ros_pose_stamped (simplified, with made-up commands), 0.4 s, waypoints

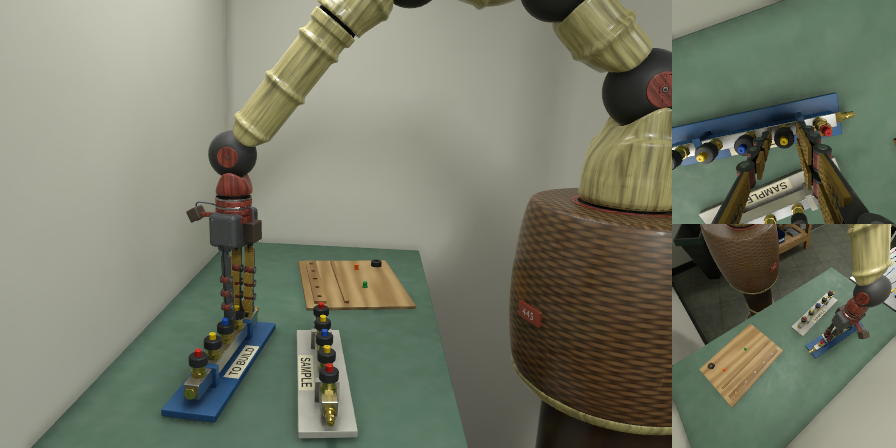R 677 -210 932, -1 0 -100, -56 -83 1, 36. Base. Camera 771 769 1333, -27 -93 -24, -96 27 3
pose: {position: {x: 0.6765, y: -0.2104, z: 0.9320}, orientation: {x: 0.955, y: -0.295, z: -0.005, w: 0.001}}
gripper: {position: 0.0364}
base: {forward: 0.0000, left: 0.0000, turn_left: 0.000}

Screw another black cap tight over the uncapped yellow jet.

pose: {position: {x: 0.6761, y: -0.2101, z: 0.9320}, orientation: {x: 0.955, y: -0.295, z: -0.006, w: 0.001}}
gripper: {position: 0.0234}
base: {forward: 0.0000, left: -0.0002, turn_left: 0.000}
